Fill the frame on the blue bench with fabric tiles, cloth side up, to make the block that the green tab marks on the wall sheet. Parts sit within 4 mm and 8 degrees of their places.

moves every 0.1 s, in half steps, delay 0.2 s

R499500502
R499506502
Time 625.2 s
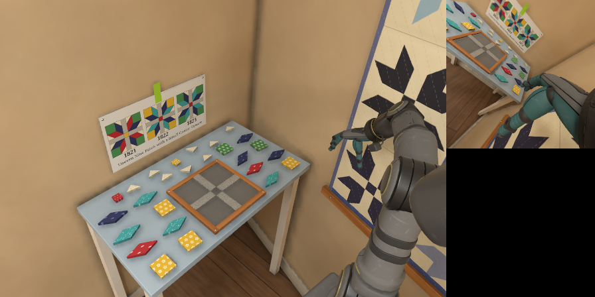C538 R593654439500600500440500580081t513490603i518589604m503590605e581595349

R500520500e500518500
R500536500e500536500
R500550500e500550500
R499550502e500552500
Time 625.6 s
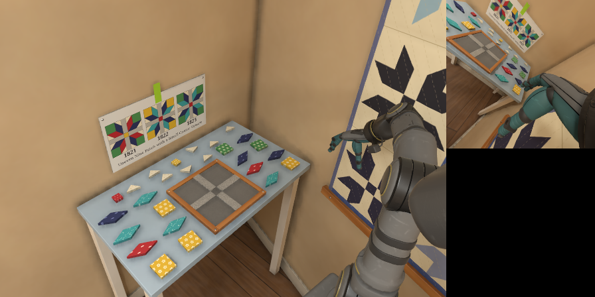C538 R593656439500600500440500580081t513490603i518589604m503590605e581596349

R499542502e500548500
R499526502e500532500
hold
hold
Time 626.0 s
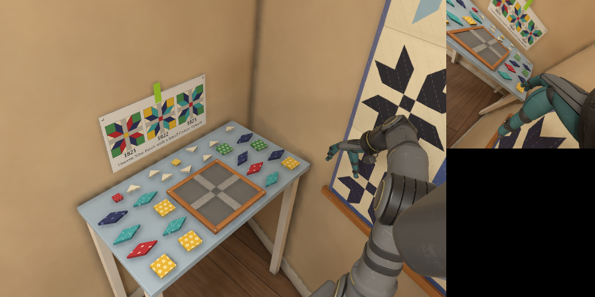C538 R593665439500600500440500580081t513490603i518589604m503590605e581605349

hold
B502499500
B508496502
B519492506
B531488509
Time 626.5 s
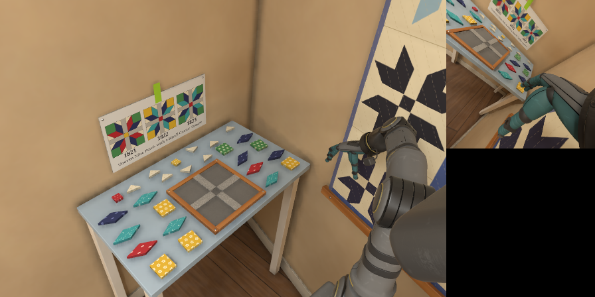C538 R593665439500600500440500580081t513490603i518589604m503590605e581607349

B541483512
R499500504 B549480514
B556477516
B560476517
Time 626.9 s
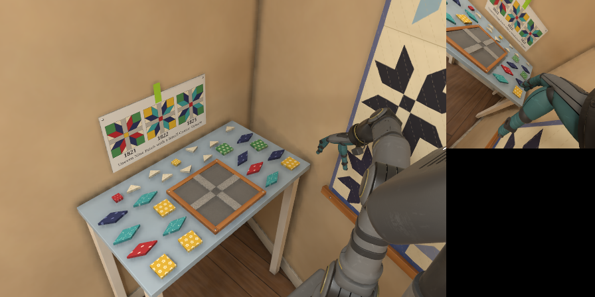C538 R587665451500600500438500578081t513490603i518589604m503590605e577607362

B561475517
B560475517
B557477516
B552479515
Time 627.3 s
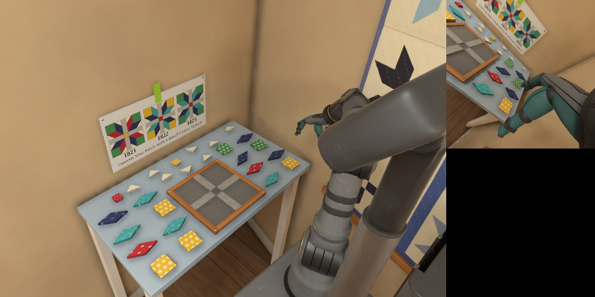C538 R574665477500600500434500575081t513490603i518589604m503590605e568607387

B544482513
B534486510
B523490506
B512495503
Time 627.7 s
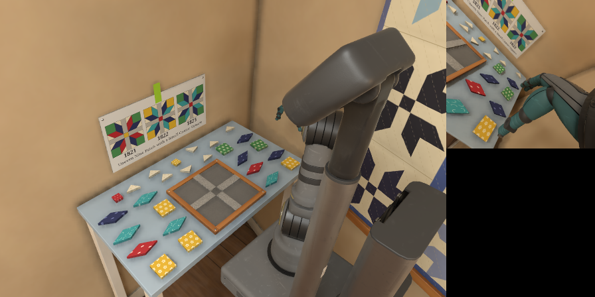C538 R561666500500600500431500572081t513490603i518589604m503590605e559607409

hold
hold
hold
hold
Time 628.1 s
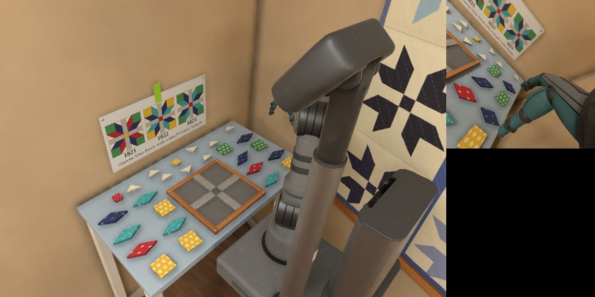C538 R557665506500600500430500572081t513490603i518589604m503590605e556607415

R490504496500496500500t500501500i500499500m500499500
R479508490500492500500t500505501i500495501m500495500
R457516479500486500500t500504501i500494501
R438524470500478500500t500507501i500494501m500495500
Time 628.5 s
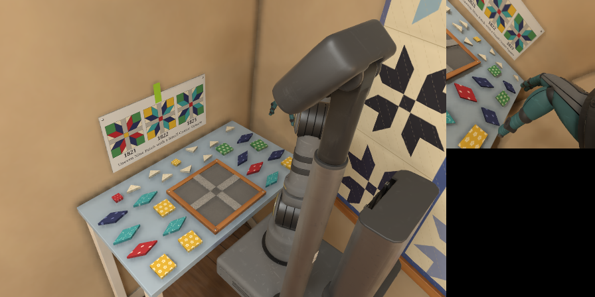C538 R557666506500600500430500571081t513490603i518589604m503589605e556607415

R417532462500470500500i500496500m500495500
R405538454500466500500t500506501i500497500m500499500
R397542450500464500500t500515501i500491501m500495500
R394542448500462500500t500502500i500498500m500499500
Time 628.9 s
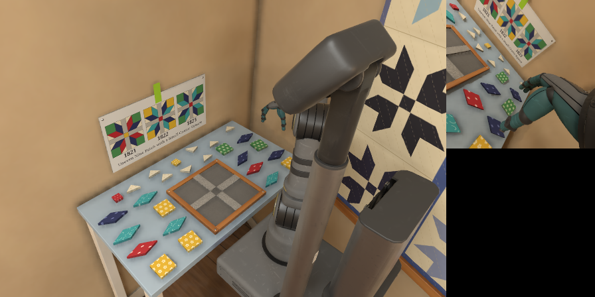C538 R547669501500600500422500562073t513497605i518581606m503583605e554606412

R396542449499462502500t500508500i500494500m500495500
R397542448497462500500t500492499i500505499m500501500
R397542448497462500500m500501500
R396542449500462500500t500493499
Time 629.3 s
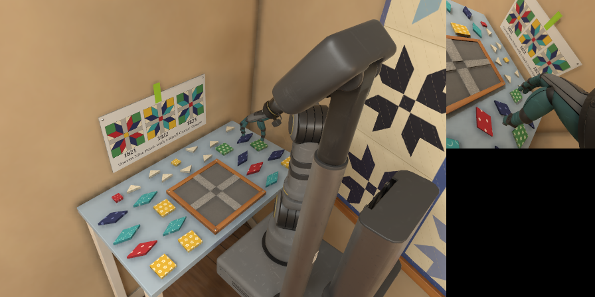C538 R529677492500600501409500542061t513505605i518576606m503580605e552606409

R397542450500464500500
R403540453500466500500
R416534459499470502500
R431528467499474502500
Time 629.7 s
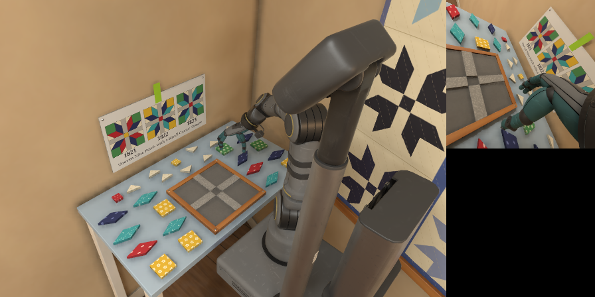C538 R510685482501600500402501520070t513498604i518580605m503581605e550606410

R452518476499482502500
R469512484500488500500
R484506491502494501500
hold
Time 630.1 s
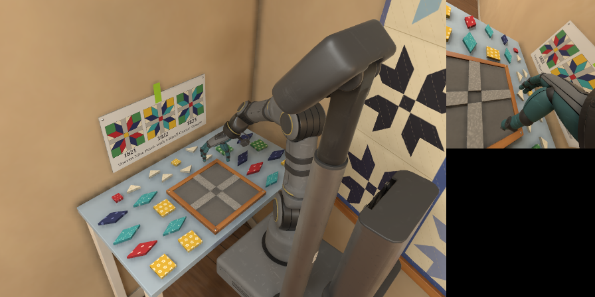C538 R497690476500600500400500503070t513498604i518581605m503581605e549607414

hold
hold
hold
hold
R500498503
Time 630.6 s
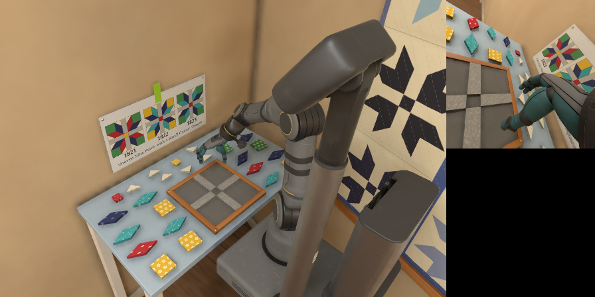C538 R495691475500600500400500501070t513498604i518581605m503581605e549607415

hold
hold
R500500503
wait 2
R499502510500504500500t500506500i500494500m500494500
R499506523500508500500t500512500i500488500m500489500
R499512547500516500500t500513500i500487500m500488500
R498516570500524500500t500512500i500488500m500488500
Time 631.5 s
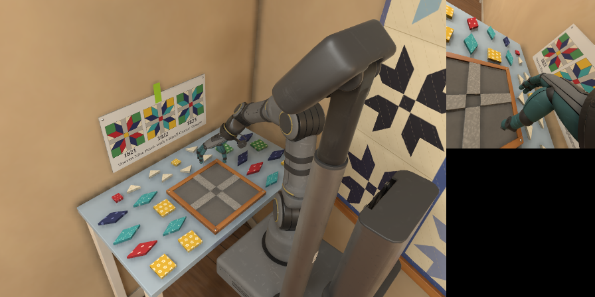C538 R495691475500600500400500501068t513499604i518579605m503580605e549607415

R495522591500534500500t500504500i500497500m500499500
R496526605500538500500t501514498i500491499m500496499
R494530614500542500500t500502500i500497500m500496500
R497530616500542500500t500504500i500496500m500497500
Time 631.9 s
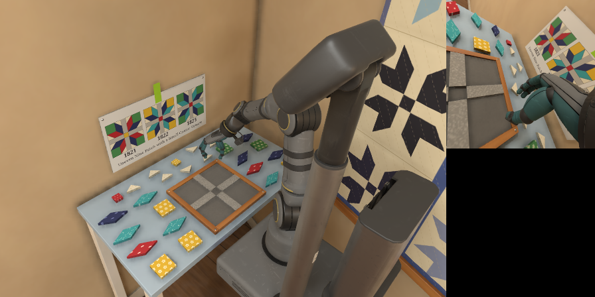C538 R494694486500600500401500515041t513513604i518565605m504567605e548609423

R494530617500544500500t501514497i500490498m500493499
R495530615502544501500t500501500i500499500m500499500
R494532614503542500500t500496500i500503500
R496532608503540500500t499491502
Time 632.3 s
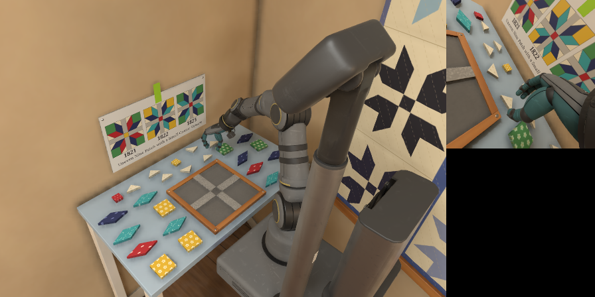C538 R494699507500600499408501540028t513520604i518559605m504563605e546615436

R496534592503534500500i500504501
R498534572502528501500
R497530546502518501500t500499500
R499524526
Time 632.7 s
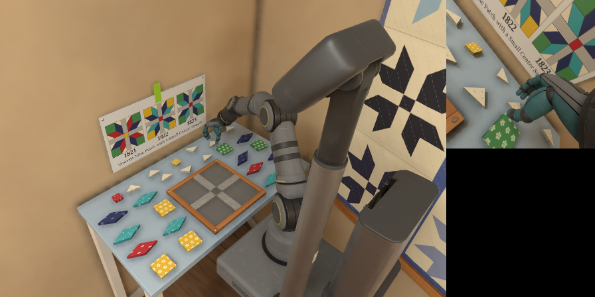C538 R493705526500600499421501561033t513517605i518562605m504563605e540624447

R499514510
hold
hold
hold
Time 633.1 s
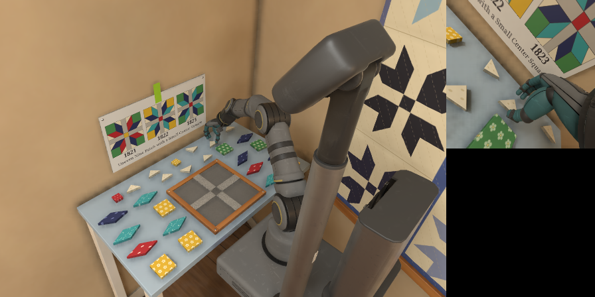C538 R493710532499600499426500567035t513516605i518563606m504563605e538629451

R497510503
R495520506501502498500
R495528506
R496526502
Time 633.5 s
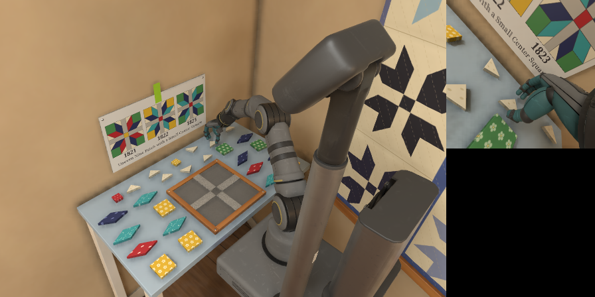C538 R493711532499600499426500567035t513516605i518563606m504563605e538629451

R500518500
R500508500
hold
Rt500503500i500496500m500497500
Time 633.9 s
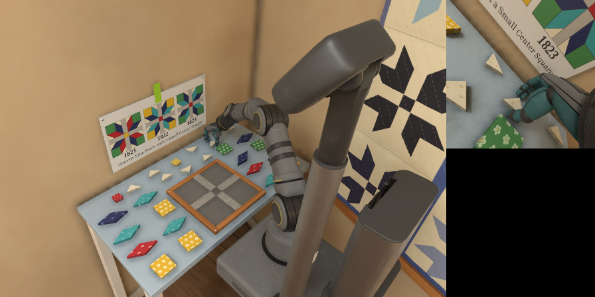C538 R492715533500600500426500568035t513516605i518563606m504563605e538632452

Rt500506500i500494500m500495500
Ri500494500
Rt500505500i500494500m500495500
Rt500505500i500493500m500495500
Rt500505500i500493500m500495500
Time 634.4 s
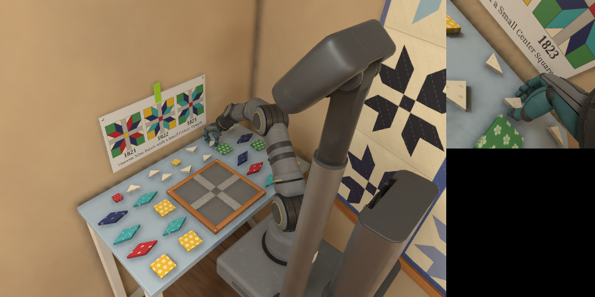C538 R492715533500600500426500568026t513520605i518558606m504559605e538632452

Rt500499500m500495500
Rt500504499i500496499m500499500
Rt501509498i500495498m500499499
Rt501511497
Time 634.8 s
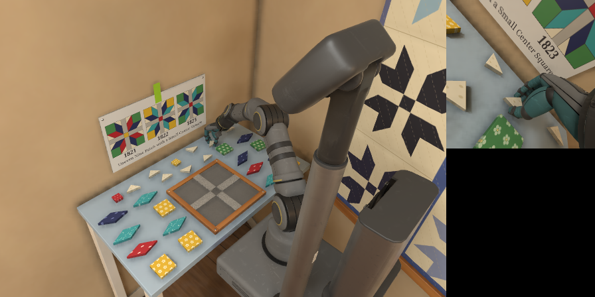C538 R492715533500600500426500568019t513522605i518553606m503555606e538632452

Rt501511497i499494498m500497499
Rt500507498i499495498m500497499
hold
Ri500495499
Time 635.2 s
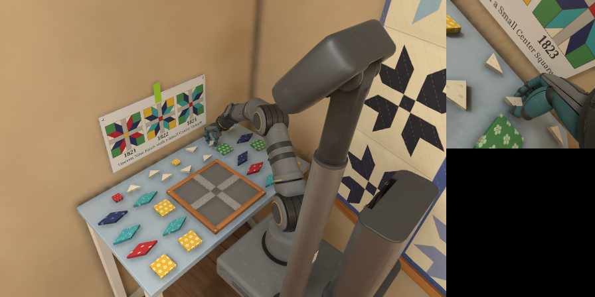C538 R492715533500600500426500568018t513524604i518553606m503555605e538632452

hold
hold
R500488500
R501474498
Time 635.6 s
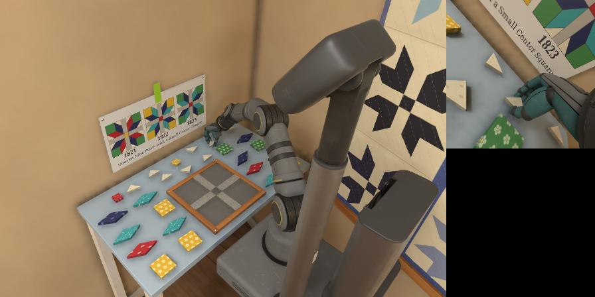C538 R492715533500600500426500568018t512523604i518552606m503555605e538632452

R502454494500508500500
R505444486500520500500
R507456477500532500500
R509476471500540500500
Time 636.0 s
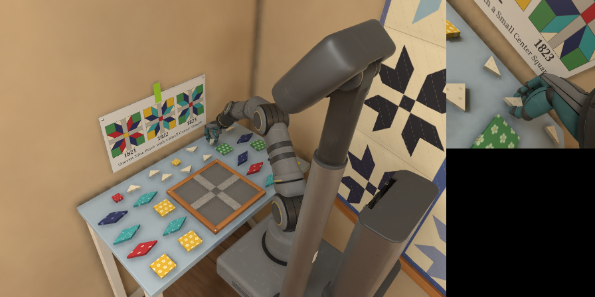C538 R492711532500600500427500568018t512523604i518552606m503555605e538630451

R512492468498544499500
R513498466498544499500
R513498466498544499500
R512500468500546500500
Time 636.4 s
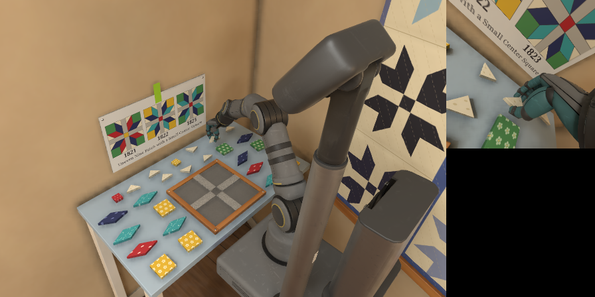C538 R494706528500600500444500583018t512523604i518552606m503555605e534622442

R512500468500546500500t502509498i499494498
R510500467501546498500m501496499
R513500466500546497500t502510498i499493498
R512500468500546497500
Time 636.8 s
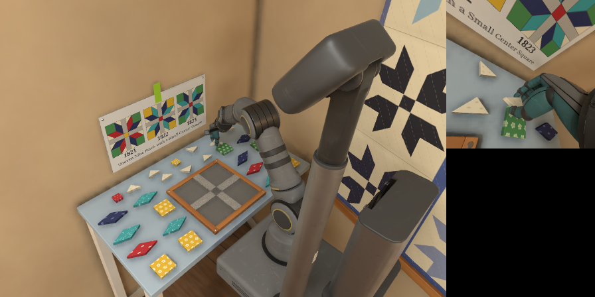C538 R496706522499600499470500595018t512523604i518552606m503555605e526619433

R512500468498546499500m500497499
R512498468500544500500t500509498
R512498468500544500500
R513500466500546497500
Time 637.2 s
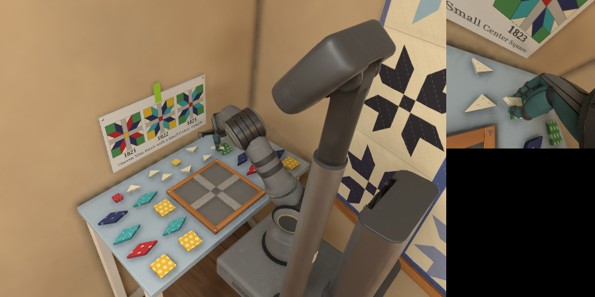C538 R498706515500600499498501600017t513523605i518552606m504554605e516620423

R512500468500546497500
R512500468500546497500
R512500468500546500500
R512500468500546500500
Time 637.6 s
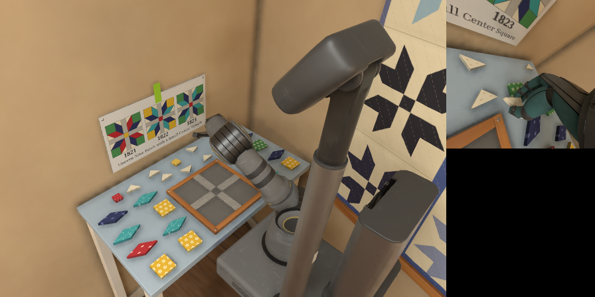C538 R500706509500600500526500597017t513523605i518552606m503554605e507625414

R510500467498544499500
R510500467498544499500
R512500468498544499500
R515500468500546500500
